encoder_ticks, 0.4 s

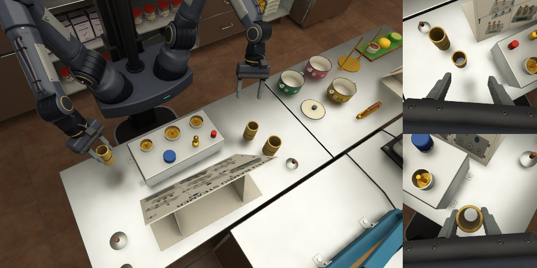R joints -45 2 -63 121 5 37 122, 398 -282 142, 35 23 -91, 55 -83 0, 41. L joints -7 5 -17 107 1 44 135, 463 274 196, 39 -23 -89, -50 -86 0, 69. Torso joints 507. Base. Camera 861 -230 918, -41 31 -86, 52 85 6
1533,2069,1329,3425,2100,2468,3435,41,1972,2109,1852,3269,2058,2547,3582,69,507,0,0,2048

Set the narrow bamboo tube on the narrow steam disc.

1414,2057,1457,3400,1969,2522,3716,31,1972,2109,1852,3269,2058,2546,3582,69,507,0,0,2048
